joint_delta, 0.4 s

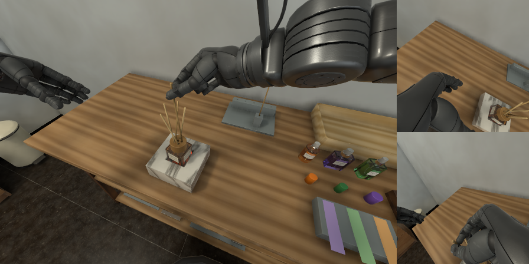R joints 145 44 -107 126 81 -36 121, 435 18 299, -1 81 -58, 100 -1 -3, 0, tips 19 27 125, 20 40 115, 5 34 93, -10 40 66, -21 40 59. L joints 82 63 -31 108 100 -90 77, 467 238 269, -13 -75 -64, -92 -15 36, 96, tips 15 12 123, 21 -106 124, 4 -106 125, -13 -107 122, -28 -104 102. Torso joints 176. Base. Head -4 36. Camera 166 -6 458, 69 -6 -72, -8 -100 1

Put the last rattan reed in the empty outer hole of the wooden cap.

R495500498502489502506500t500505499i500498498m500500500r500500500l500500500
